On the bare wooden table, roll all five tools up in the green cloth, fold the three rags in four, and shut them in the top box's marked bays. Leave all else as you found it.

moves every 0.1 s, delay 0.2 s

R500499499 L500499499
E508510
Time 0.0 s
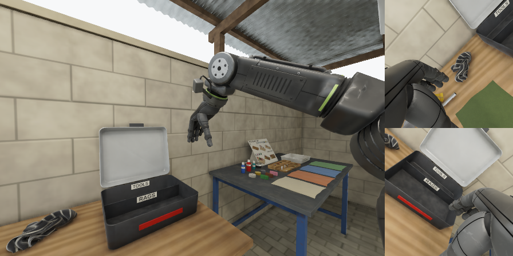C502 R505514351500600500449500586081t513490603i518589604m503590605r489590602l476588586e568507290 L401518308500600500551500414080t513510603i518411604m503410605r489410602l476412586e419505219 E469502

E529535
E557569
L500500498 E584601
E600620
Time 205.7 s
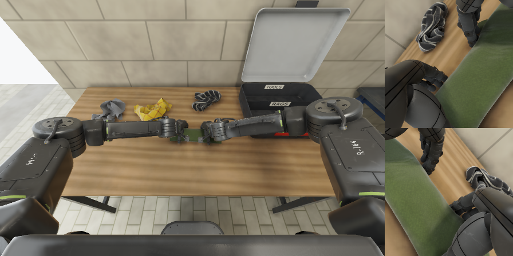C552 R516647351498600505472495596081t513489603i518588605m503589605r489590602l476588586e584564303 L488647353501600505466505406080t512511603i517411604m504410605r490410602l477412586e416577298 E500552

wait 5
R500499499
hold
Rt500502501i500499500m500498500r500498500l500499501 Lt500498501i500502501m500502500r500502500l500501501
hold
hold
Ri500503499
Ri500503499r500496500l500497502 Lt500498500i500501500m500502500r500503500l500502501
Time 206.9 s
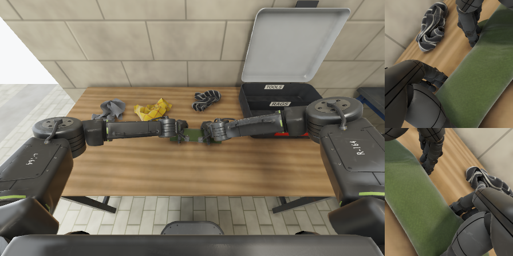C552 R516647351498600505472495596081t513490604i518585606m503588605r489588602l476588586e584564303 L488647353501600505466505406080t512510604i517412605m504412605r490411602l477413586e416577298 E500552

Rt500511503i500497501m500497501r500494500l500495503 Lt500491502i500505501m500504500r500507500l500505503
Rt500521503i500491502m500494500 Lt500496501i500501500m500501500r500504500l500502501
Rt500524503i500489502m500492500r500496500l500497502 Lt500501500m500501500r500499500l500499500
Rt501525501i500487502m500492500 Lt500499500i500501500m500501500r500503500l500501501
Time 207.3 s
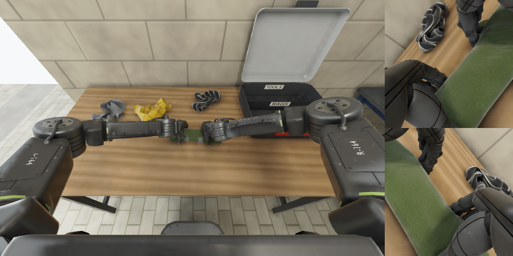C552 R516647351498600505472495596080t513493604i518584606m503587606r489584602l476585588e584564303 L488647353501600505466505406079t513506604i517415605m504414605r490415602l477416588e416577298 E500552

Rt501516499i500490500r500497500l500497501 Lt500492501i500505501m500503500r500505500l500504502
Rt501507499i500494500r500497500 Lt500485502i500508502m500505501
Rt500501499i500496499m500500499r500497500 Lt500484501i500508501
Rt500505499i500493500m500499500r500497500l500501500 Lt501479500i500510501m500506500r500501500l500502501
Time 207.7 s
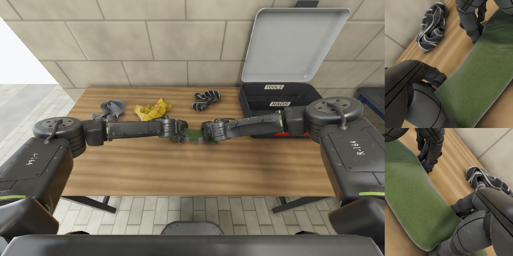C552 R516647351498600505472495596050t513515607i517576608m503578606r489580602l477579590e584564303 L488647353501600505466505406074t513503605i517417606m504416605r490419602l477418589e416577298 E500552

Rt499504499i500493500m500499500r500497500l500501500 Lt501481499i500509500m500505500r500501500
Rt500511498i500490500m500496500l499500500 Lt501477496i500512499m500507499r500503500l500502501
Ri501489500r500498500l500498501 Lt501481496m500506499r500504500l500503501
Rt500515496i501487499m500495499r500497500l500498501 L500500499t501483494i500517497m500514498r500507500l500506501
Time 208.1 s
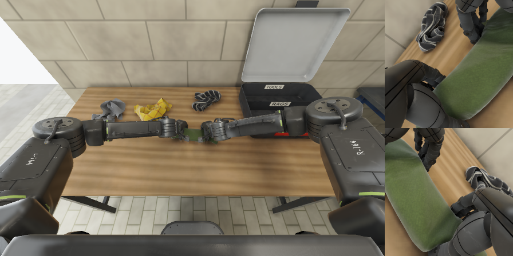C552 R516647351498600505472495596050t514514607i517577606m503576606r489577602l477577591e584564303 L488647353501600505467505406052t513488606i517424607m504423605r490421602l477421590e416577298 E500552

Rt500519493i501479497m500487498r500494500l500496500 Lt500493497i500512498m500511499r500511500l500510501
Rt499510496i500485498m500489499r500490500l500491500 Lt500499499i500508499m500509500r500515500l500514500
Rt499503499i500491499m500494500 Lt499501500i500504500m500503501r500510500l500509500
Rt499491502i500503500m500503501r500499500l499500500 Lt499508502i500497501m500496501r499500500l500499501
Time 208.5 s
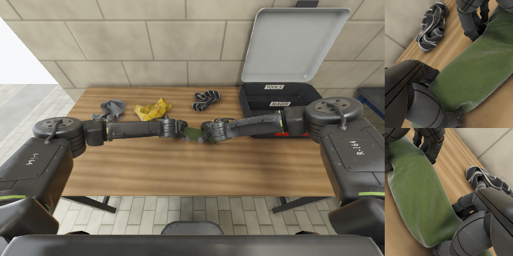C552 R516647351498600505472495596031t515524604i518567606m503569605r489573602l477574592e584564303 L488647353501600505466505406024t514473603i517437605m504435604r490429602l477428592e416577298 E500552

Rt498482502i500510500m500508501r500506500l500507500 Lt499516502i500490501m500491501r500490500l500491501
Rt499481501i500511500m500509500r500507500l501505500 Lt499517501i500489500m500490500r500489500l501490500
Rt499485500i500509500m500506500r500505500 Lt500513500l501494499
R500499499t500493500i500504500l500502500
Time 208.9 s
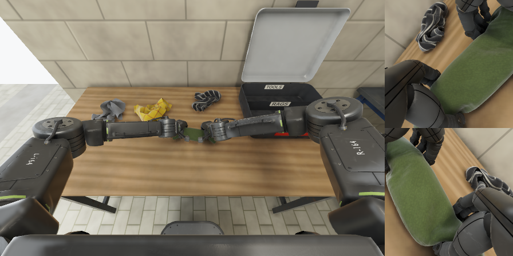C552 R516647351498600505472495596034t513519604i518565605m503567605r489568602l477571592e584564303 L488647353501600505466505406035t513482604i517435606m504434605r489434603l476431593e416577298 E500552

hold
hold
Rt500504500i500498500m500499500r500495500l500495500 Lt500496500i500502500m500501500r500505500l500504500
Rt500509500i500495500m500498500r500494500l500493500 Lt500491500i500504500m500502500r500506500l500506500
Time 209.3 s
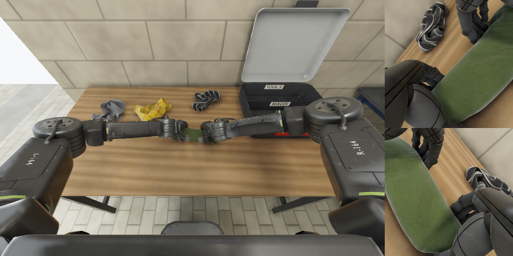C552 R516647351498600505472495596055t513506604i518573605m503573605r489573602l477575592e584564303 L488647353501600505466505406054t513494604i517427605m504427605r490427602l477426592e416577298 E500552

Rt500504500m500495500r500496500l500497500 Lt500495500i500504500m500505500r500504500l500502500
Rt500511499i500494500m500496500r500496500l499497500 Lt500492499i500505500m500503500r500504500l500503499
Rt501520496i500489499m500494499r500496500l499497500 Lt501486498i500509500m500505500r500504500l500504500
Rt501520496i500489499m500494499r500495500l500495500 Li500509499r500505500l500505500
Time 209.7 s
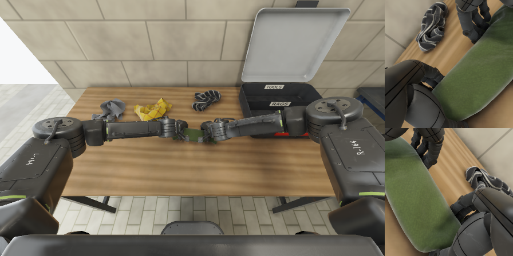C552 R516647351498600505472495596046t513511604i518569605m503571605r489568602l477569592e584564303 L488647353501600505466505406046t513488605i517430605m504430605r490432603l477431592e416577298 E500552

Rt501514497i500490499m500494499r500494500l500495500 Lt501487498i500509499m500506499r500505500l500505500
Rt500504500i500494499m500495500r500494500l500494500 Lt500494499m500505499r500505500l500505500
Rt499502500m500497500r500496500l500496500 Lt499498500m500504500r500505500l500505500
Rt499497501i500497500m500500501r500500501l500500499 Lt499501501i500503500r500504500l500504500
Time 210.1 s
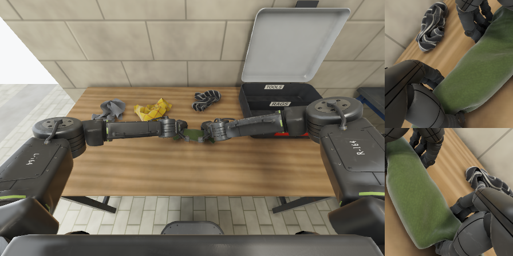C552 R516647351498600505472495596024t514526602i518563605m503563604r489563602l477564592e584564303 L488647353501600505466505406028t514477603i517438605m504435605r490437603l477436592e416577298 E500552

Rt499495502i500501501m500502501r501500500l500500499 Lt500496499i500506499m500503500
Rt499500500i500498500m500500501r500498500l500498500 Lr500502500l500502500
Rt500509498i500494499m500497500 Lt500488497i500509499m500504500r500502500l500502500
Rt501518495i500489498m500494499r500498500 Lt501485496i500512498m500504499
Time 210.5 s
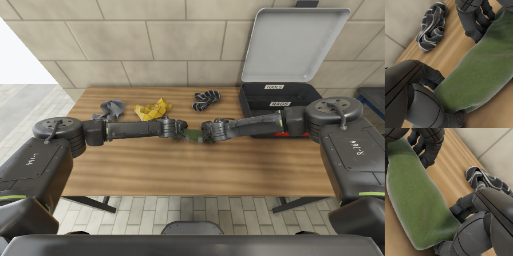C552 R516647351498600505472495596027t514523604i518562605m503562605r490560603l477561591e584564303 L488647353501600505466505406025t513477604i518439605m504439605r490443603l477441592e416577298 E500552

Rt502525490i499485496m500492497r500498500l500499500 Lt502479492i499515496m500507498r500502500l500502500
Rt502525490i499484496m500493498r500498500l500498500 Lt502479492i499515496m500507498r500503500l500503500
Rt502524489i500483495m500494498 Lt502478490i499516495m500507498
Rt501520491i500484496m500494499r500498500l500498500 Li500515496m500507499r500503500l500503500
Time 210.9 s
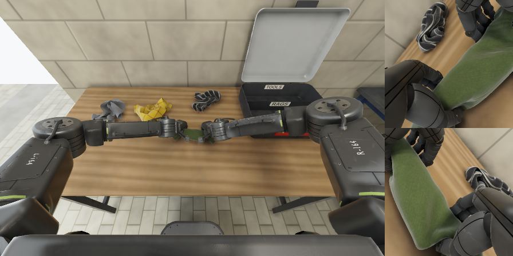C552 R516647351498600505472495596020t514528603i517562605m503558604r490557602l477559592e584564303 L488647353501600505466505406017t514471602i518442605m504442604r490444603l477443592e416577298 E500552

Rt501519491i500485496r500498500l500498500 Lt501484493r500503499
Rr500498500l500498500 Lt501484492i500515495m500505499r500503499l500502500
Rt502519491i500484496m501496499r500498500l500498500 Lt501483492i500515495m500506499r500504499l500502500
Lt501482492i500516495l500502500
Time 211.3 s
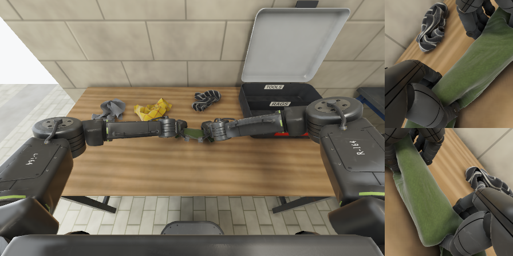C552 R516647351498600505472494596009t514534601i517558604m503554604r490555602l477557592e584564303 L488647353501600505466505406005t515465600i517446604m504447604r490447603l477446592e416577298 E500552

Rl500499500
Rt502519491m500496499r500499500l500499500 Lt502481491m500506498r500504500l500502500
Ri499484496l500499500 Li499516495
Rm500495498r500499500l500499500 Lt502480490m500507498
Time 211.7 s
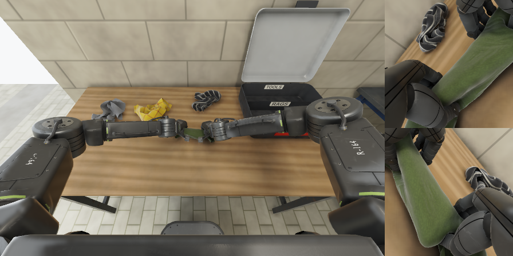C552 R516647351498600505472495596008t515535601i518557604m504553604r490553602l477555592e584564303 L488647353501600505467505406005t515465601i518447605m504448604r489448602l477449592e416577298 E500552

Rt501519490r500498500l500499500 Li499516494
Rt501516492i500485496 Ll500501500
Rt500512495i501488498m500497500l500499500 Li499516494
Rt501515493i501486497m500497499
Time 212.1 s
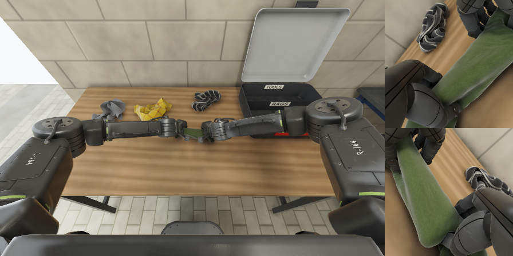C552 R516647351498600505472495596006t515536601i516556604m504553604r490552602l477554592e584564303 L488647353501600505466505406004t515465601i518448605m504448604r489449603l477450592e416576298 E500552

Rt501517492i500485496m500496499
Rt502521489i500483494m500495498r500499500l499499500 L499501498500500500500
Ri500483495
Rt501520490l500499500 Lr501503499
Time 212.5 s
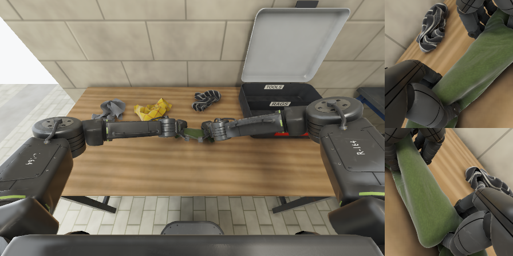C552 R516647351498600505472494596006t515535602i517557605m504552604r490551602l477553592e584564303 L488647353501600505466505406004t515465601i517448605m504449604r489449603l477451592e415576298 E500552

hold
hold
Rr500499500
hold
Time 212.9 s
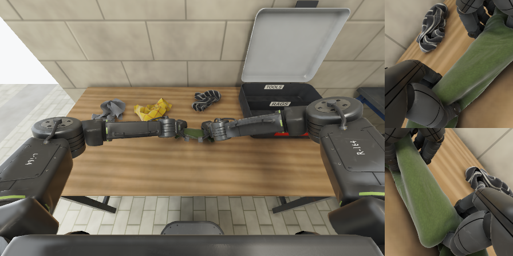C552 R516647351498600505472494596004t515537601i517556605m504551604r490551603l477552592e584564303 L488647353501600505466505406004t515465601i517448605m504449604r490449603l477451592e415576298 E500552

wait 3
R500498499 L500500499
R500496499 L500497499
R500492499m500495499 L500494499
R500489499i500484495m500496499 L500491499
R500487499i500484495r500499500l500499500 L500488499t500487494i500511496m500503499r500503499
R500487499t501520490m500497499e500488502 L500486499t500486494i500512496
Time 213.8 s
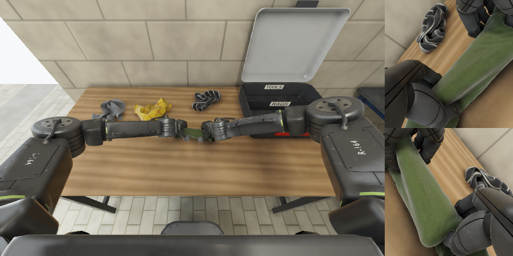C552 R516646351498600505472495596003t515537601i517555605m504550603r490550603l477552592e584564303 L488646353501600505466505406002t515464601i517449604m504450604r490450603l477451592e415576298 E500552

R500486499i499484495e500487502 L500486499t501483492i500514495m500504499
R500485499e499489502 L500486499t501480490i500515494
R500486499 L500486499
R500486500t502520489i500483495 L500486499m500504498l500501500
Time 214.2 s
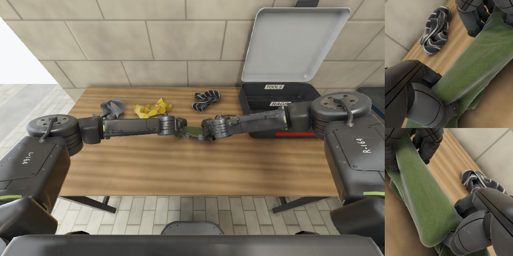C552 R516642351498600505472495596002t515537601i517555604m504549603r490550603l477551592e585560303 L488642353501600505467505406001t515464601i517449604m504451603r490452602l477451592e414574298 E500552

R500487499 L500486498
R500486500r500499499 L500486499
R500486500l500499500 L500487499
R500486500 L500487499
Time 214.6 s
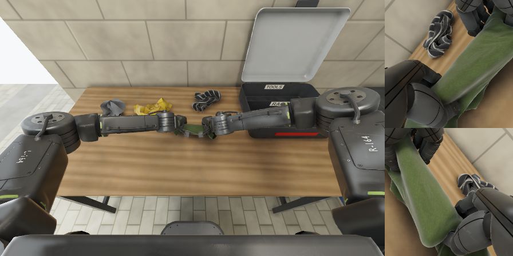C552 R516638351498600505472495596002t515537601i516555604m504549603r490549603l477551592e585558303 L488638353501600505467505406001t515464601i517449604m504451603r490452602l477452592e413572298 E500552

R500489499 L500489498
R500491499 L500491498
R500494499
hold
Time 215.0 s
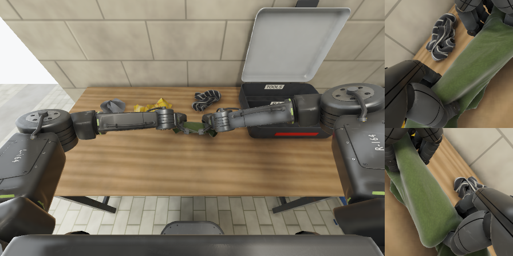C552 R516634352498600505472495596002t515537601i517555604m504549603r490549602l477551592e586555303 L488634353501600505467505406001t515464601i517449604m504451603r490452602l477452592e413570299 E500552

L500498499
Lr500501500
hold
hold
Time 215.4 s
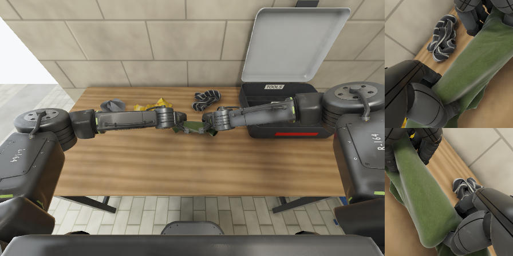C552 R516633352498600505472495596002t515537601i517554604m504549603r490549602l477550592e586554303 L488633353501600505467505406001t515464601i517449604m504451603r490452602l477452592e412570299 E500552

hold
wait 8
R500493498 L500493499e500493502
R500486498 L500486499
R500476499 L500476499
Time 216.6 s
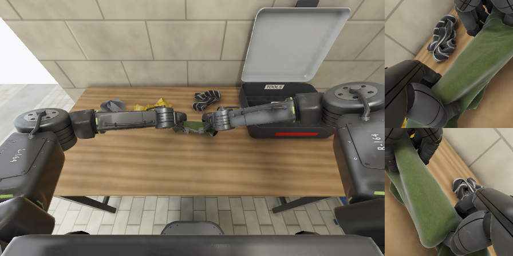C552 R516633352498600505472495596002t515537602i517554604m504549603r490549602l477550592e586554303 L488633353501600505467505406001t515464601i517449604m504451603r489452603l477452592e412570299 E500552

R500468499e503478498 L500468498
R500463499e502473498 L500463499
R500461499 L500461499
R499461499 L500461499
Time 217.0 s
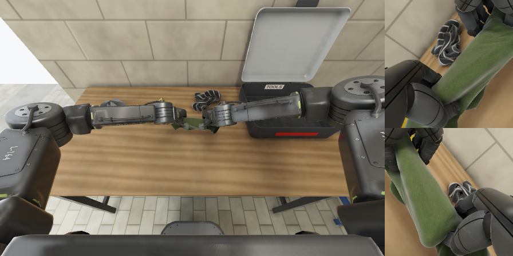C552 R516626352498600505472495596002t515537602i517554604m504549603r490549602l477550592e587551302 L488626353501600505467505406001t515464601i517449604m504451603r489452603l477452592e411566299 E500552

R500461500 L500461499e497479501
R500461499 L501460499e498479501
R500461499 L501462498e499479501
R500467499 L500467498e500483501
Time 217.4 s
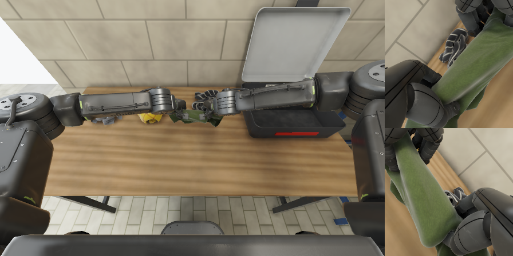C552 R516613352498600505472495596002t515537602i517554604m504549603r490549602l477550592e589542301 L488613353501600505467505406001t515464601i517449604m504451603r489452603l477452592e410559299 E500552

R499474499 L500474499e500485501
R499485499 L500484499
hold
hold
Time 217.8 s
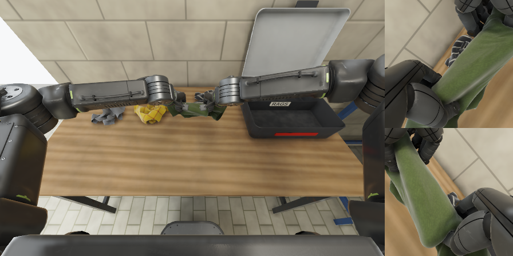C552 R516604352498600505472494596002t515537602i517554604m504549603r490549602l477550592e590536300 L488604353501600505467505406001t515464601i517449604m504451603r489452603l477452592e409553300 E500552

hold
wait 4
B500499500
B501498500
B501496500
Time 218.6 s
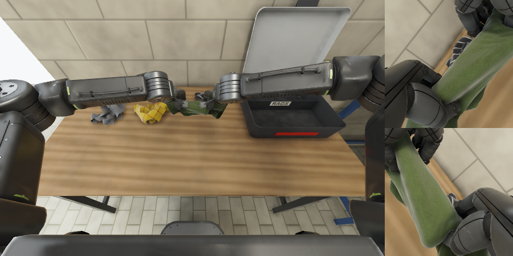C552 R516602352498600505472495596002t515537602i516554604m504549603r490549602l477550592e590534299 L488602353501600505467505406001t515464601i517449604m504451603r489452603l477452592e409552300 E500552

B501495500
B501494500
R500498498 B501493500
Rm500497499 B501492500
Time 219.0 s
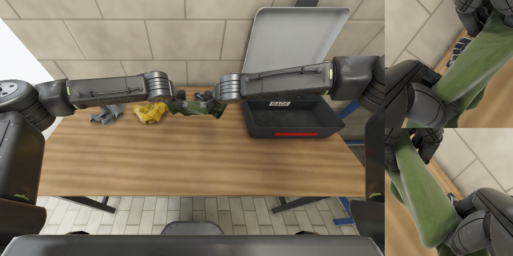C552 R516602352498600505472495596002t515537602i516554604m504549603r490549602l477550592e590534299 L488602353501600505467505406001t515464601i517449604m504451603r489452603l477452592e409552299 E500552

B502491500
B502491500
B502490500
R500499499 B502490500
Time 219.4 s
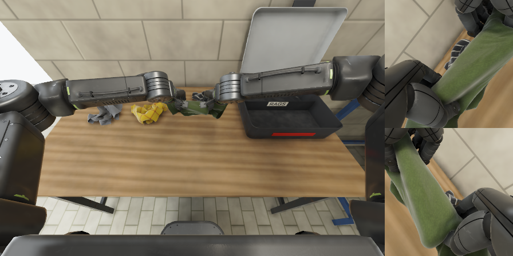C552 R516602352498600505472495596002t515537602i516554604m504548604r490549602l477550592e590534299 L488602353501600505467505406001t515464601i517449604m504451603r489452603l477452592e409552300 E500552

B502489500
B502489500
B502490500
B502490500
